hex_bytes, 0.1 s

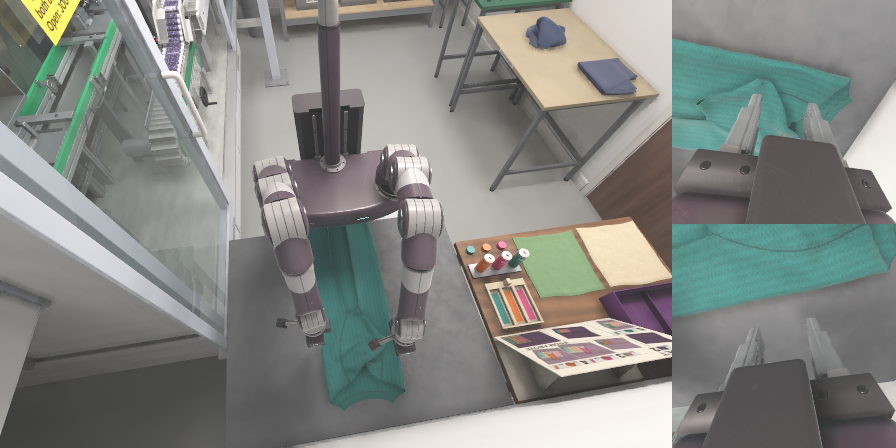R -73 1028 227, 0 100 0, 14 0 -99, 50. L 174 1035 203, 0 100 -1, 16 -1 -99, 50. Base. Camera 1302, -1 85 52, 100 1 0

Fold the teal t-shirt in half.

8008008008008008007707EB80080180280180A79080680580D
